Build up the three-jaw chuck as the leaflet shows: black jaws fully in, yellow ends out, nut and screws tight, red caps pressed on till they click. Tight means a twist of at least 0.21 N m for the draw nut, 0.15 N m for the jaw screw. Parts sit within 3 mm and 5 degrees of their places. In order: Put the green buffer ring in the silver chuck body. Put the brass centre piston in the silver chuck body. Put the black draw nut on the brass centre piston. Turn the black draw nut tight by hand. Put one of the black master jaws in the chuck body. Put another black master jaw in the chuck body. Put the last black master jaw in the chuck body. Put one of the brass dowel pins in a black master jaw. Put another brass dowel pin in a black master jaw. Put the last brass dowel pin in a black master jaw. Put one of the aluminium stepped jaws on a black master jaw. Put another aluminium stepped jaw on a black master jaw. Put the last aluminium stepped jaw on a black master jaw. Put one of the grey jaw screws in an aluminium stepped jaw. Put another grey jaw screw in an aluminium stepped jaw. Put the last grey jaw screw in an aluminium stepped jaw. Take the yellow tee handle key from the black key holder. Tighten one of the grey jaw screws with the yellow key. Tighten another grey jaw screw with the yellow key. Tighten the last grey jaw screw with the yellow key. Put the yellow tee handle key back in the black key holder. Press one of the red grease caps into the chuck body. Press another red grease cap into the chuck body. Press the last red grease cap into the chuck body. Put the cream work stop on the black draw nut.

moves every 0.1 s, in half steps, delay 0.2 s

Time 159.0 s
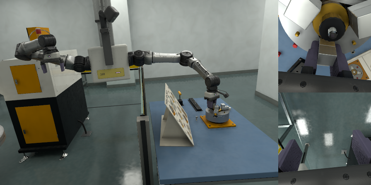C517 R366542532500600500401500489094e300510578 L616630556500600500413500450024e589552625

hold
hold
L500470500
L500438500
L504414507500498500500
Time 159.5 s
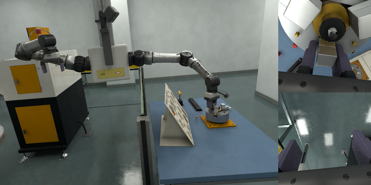C517 R366542532500600500401500489094e300510578 L616630556500600501413500450031e589552625

L507410519500494500500
L518438549500486500500
L527478578500480500500
L533516597500476500500
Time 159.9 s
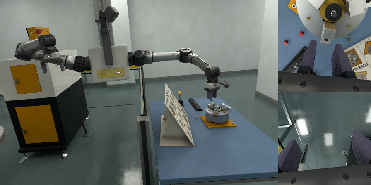C517 R366541532500600500401500489094e300510578 L617613559500600500415500447031e589546631

L535540603500472502500
L537552606500470502500e491480549
L538554608500472500500
L538552608500472500500
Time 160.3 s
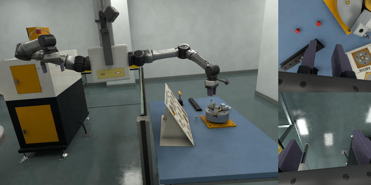C517 R366541532500600500401500489094e300510578 L626619582500600500428500430031e588539646

L538552610500470500500
L538552608500470500500
L538554608500472500500
L538554608500472500500
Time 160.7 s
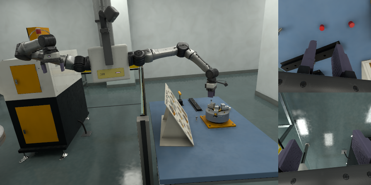C517 R366542532500600500401500489094e300510578 L633628602499600500443500418031e587536651

L537550602500472498500
L530540583501478498500
L520528559502484500500
L511514530
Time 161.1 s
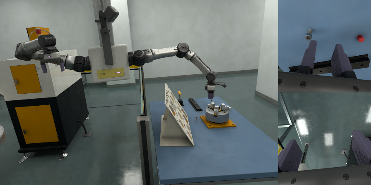C517 R366542532500600500401500489094e300510578 L641639624500600500461500408031e586538652

L504504509
hold
hold
L500500500
L502502500500500500497
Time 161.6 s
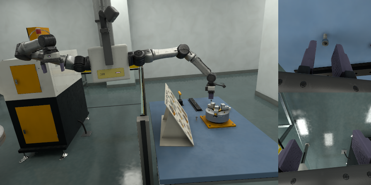C517 R366542532500600500401500489094e300510578 L643642630500600500465500406031e587540650

L509512496
L519524491
L517530492
L509530496
L502518501
